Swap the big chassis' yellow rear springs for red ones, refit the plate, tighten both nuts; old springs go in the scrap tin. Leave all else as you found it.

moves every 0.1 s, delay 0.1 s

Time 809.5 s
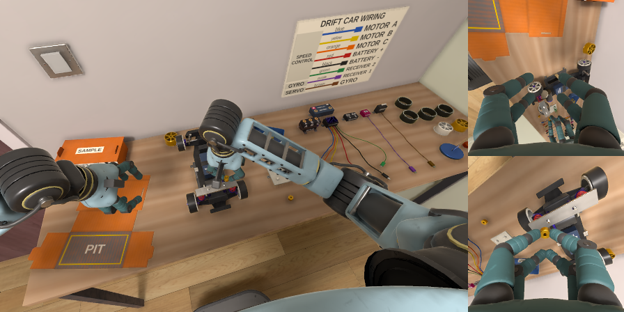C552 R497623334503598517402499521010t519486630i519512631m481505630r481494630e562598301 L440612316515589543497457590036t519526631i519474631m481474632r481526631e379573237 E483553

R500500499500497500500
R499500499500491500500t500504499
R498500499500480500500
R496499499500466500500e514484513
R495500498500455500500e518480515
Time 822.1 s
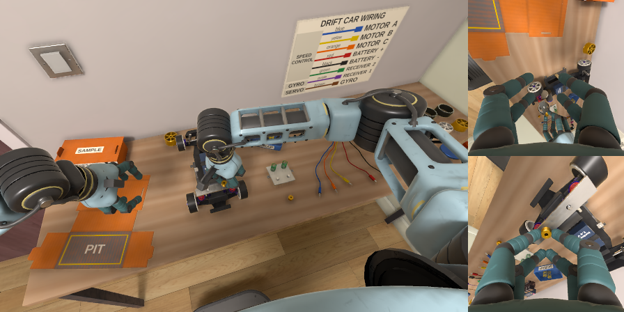C552 R497628332511599514421500562012t518487631i519514631m481506631r481494631e567565320 L440611315515589543497457590036t519526631i519474631m481474632r481526631e379573237 E483553

R504499490500574500500t500508497
R502499489501574500500
R500499489500574499500
R498499489500574499500
R496499490500574500500
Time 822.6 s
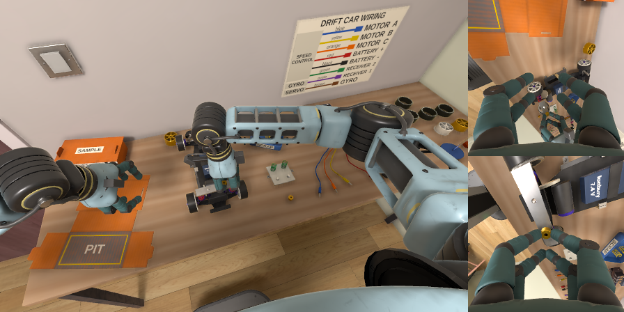C552 R499628328517599497516500599011t518487630i519514630m481505630r481494630e565570318 L440611315515589543497457590036t519526631i519474631m481474632r481526631e379573237 E483553

R494499492501574500500
R493499493501574500500
R492499495500574500500
R491499497500574500500
R491499499500574500500
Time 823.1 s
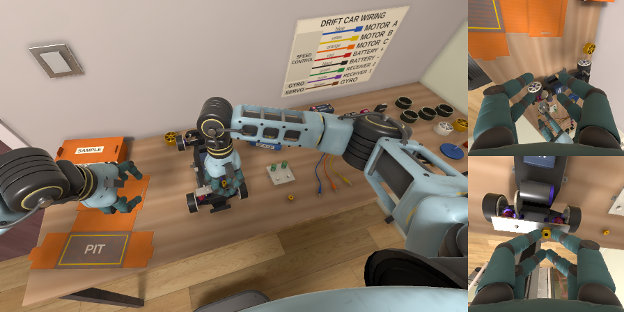C552 R496628324505598483595500531011t518487630i519514630m481505630r481494630e568576316 L440611315515589543497457590036t519526631i519474631m481474632r481526631e379573237 E483553

R491499501500574500500e510513491
R492499503500574500500e509513491
R493499505500574500500e508513491
R495499507500574499500
R496499508500574500500
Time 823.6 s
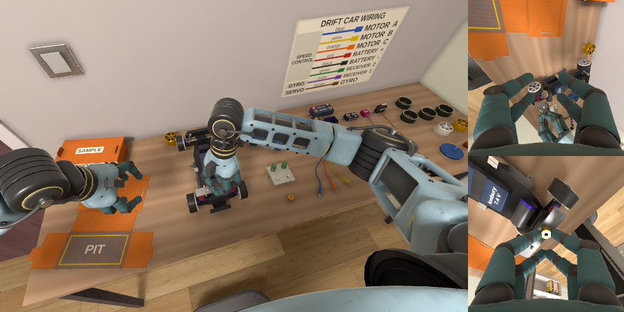C552 R492628325488598487572500430011t518487630i519514630m481505630r481494630e572581312 L440612315515589543497457590036t519526631i519474631m481474632r481526631e379573237 E483553

R498499508500575500500
R500499509501575500500
R503499508500574500500
R504499508500573500500
R506499506500570500500
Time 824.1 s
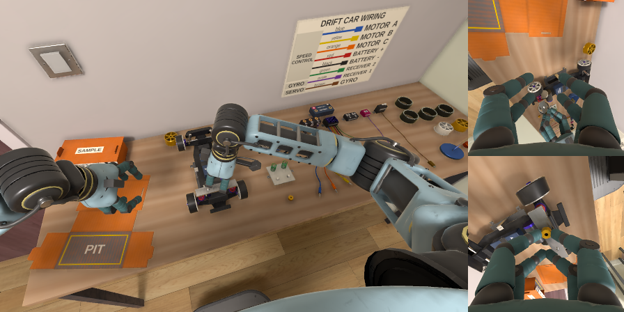C552 R490628330483598505471500404011t518487630i519514630m481505630r481494630e573586309 L440611315515589543497457590036t519526631i519474631m481474632r481526631e379573237 E483553

R506499505500564499500
R506499503500551499500
R504499501500536500500t500506498i500491497m500491496r500509496
R502499499500513500500t500502499i500497499m500497499r500503499
R499498498500491500500t500499500i500501500m500501500r500499500
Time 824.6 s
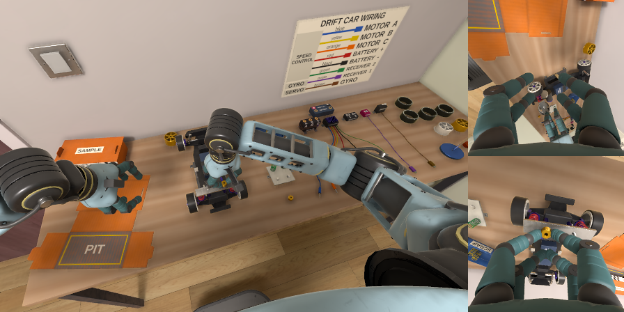C552 R493628333493599516408500460011t518487630i519514630m481505630r481494630e569591307 L440611315515589543497457590036t519526631i519474631m481474632r481526631e379573237 E483553

R497497497500467500500t500497500i500503500m500503500r500497500
R495497495500449500500t500496500i500505500m500505500r500495500
R495497493500436500500t500494500i500507500m500511500r500489500
R495498491500429500500t500497500i500503500m500511500
R498499490500426501500
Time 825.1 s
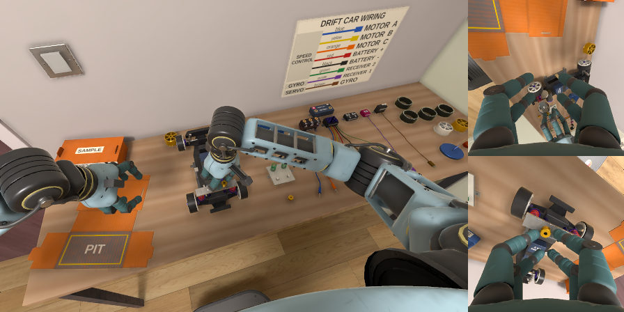C552 R491627331486599510444500417023t518481631i519520631m481513631r481486631e572586309 L440611315515589543497457590036t519526631i519474631m481474632r481526631e379573237 E483553

R499499489500425501500
R502499489500425501500r500498500
R504499490500425500500
R506499491500424500500
R507499492499424500500
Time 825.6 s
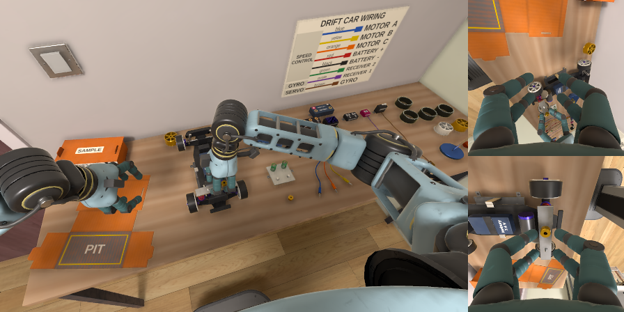C552 R491627327484599494539500408024t518480631i519520631m481519631r481481631e573582312 L440611315515589543497457590036t519526631i519474631m481474632r481526631e379573237 E483553

R508499493499424500500
R510499495500425500500
R511499498500425500500
R511499500500425501500
R510500502499425500500
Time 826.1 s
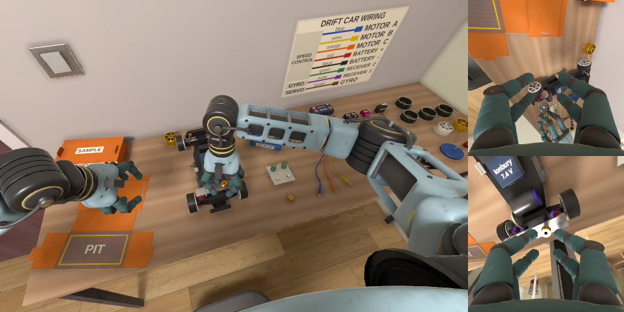C552 R494627324499599483600500494024t518480631i519520631m481519631r481480631e569577315 L440611315515589543497457590036t519526631i519474631m481474632r481526631e379573237 E483553

R510500504500425500500
R508499506500424500500
R507499507500424500500
R504499508500424500500
R503500509500425500500
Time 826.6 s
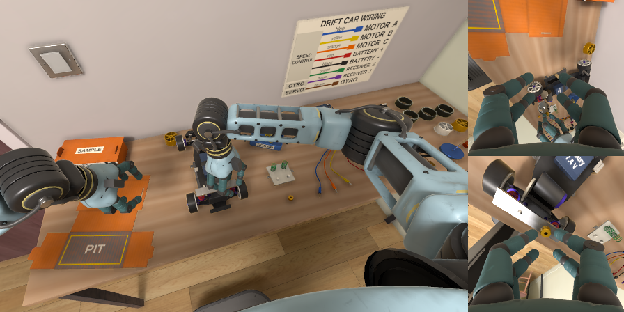C552 R498627326515598492549500587024t518480631i519520631m481519631r481480631e566571318 L440611315515589543497457590036t519526631i519474631m481474632r481526631e379573237 E483553

R500499510499425500500
R499500509499425500500t500504500i500496500m500496500r500505500
R496500508499425500500
R495501507500426500500t500504500m500496500e507492501
R494501505500432500500t500504500i500496500m500496500r500505500e509494500
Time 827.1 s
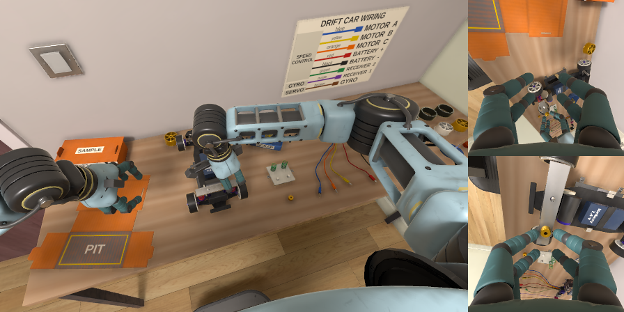C552 R498627331515598509444500583018t518483631i519518631m481517631r481483631e566566319 L440611315515589543497457590036t519526631i519474631m481474632r481526631e379573237 E483553

R494502503500441500500t500504500m500496500r500505500
R496501501500461500500t500499500i500496500m500496500
R498501500i500501500m500496500r500505500
Rm500496500r500505500
R500500499500499501500m500496500r500505500
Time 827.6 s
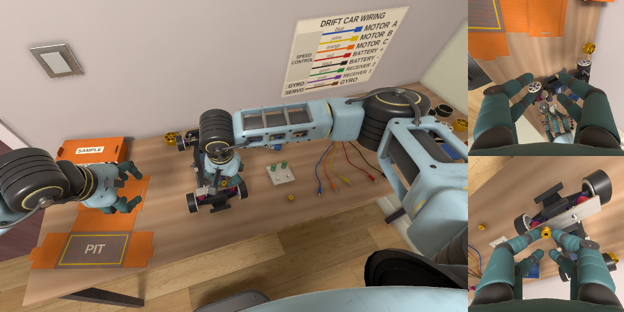C552 R496628333504598517402501521015t518485631i519515631m481511631r481490631e569563320 L440611315515589543497457590036t519526631i519474631m481474632r481526631e379573237 E483553

Rm500496500r500505500
R501499499m500496500
Rm500499500r500501500
R501499499500503500500t500504499i500494498m500494497r500506497
R503499499500518500500t500507497i500489496m500489494r500511494
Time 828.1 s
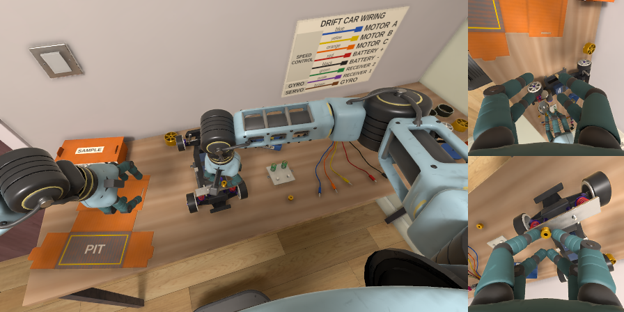C552 R495628333503599517402500520016t518484631i519516631m481508631r481494632e569564319 L440611315515589543497457590036t519526631i519474631m481474632r481526631e379573237 E483553

R506499497500536500500t500502501i500499501m500496500r500502500
R508499495500555500500t500501500i500498500m500496499r500505498
R508500493500566500500t500505498i500492497m500491496r500510495
R507500492500572499500t501508496i500487494m500487493r500515492
R506500491500575499500r500514493
